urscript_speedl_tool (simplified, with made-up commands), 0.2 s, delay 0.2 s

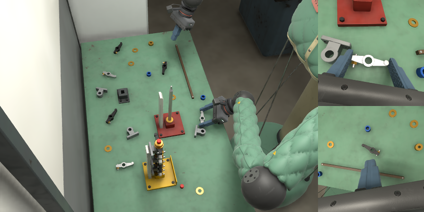R 72 1041 1123, -36 90 -23, -52 0 85, 0. L 195 1202 786, -72 69 9, 12 0 99, 73. Base. Camera 1981, 0 82 58, 100 0 0

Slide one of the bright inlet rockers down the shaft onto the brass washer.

right: speedl(in_tool([0.000, 0.000, 0.000, 0.00, 0.00, 0.00]), a=5)
right: rq_move(255)
left: speedl(in_tool([0.154, -0.006, -0.121, 0.12, -0.01, -0.12]), a=5)
left: rq_move(110)
set_base([0.000, 0.000, 0.00])
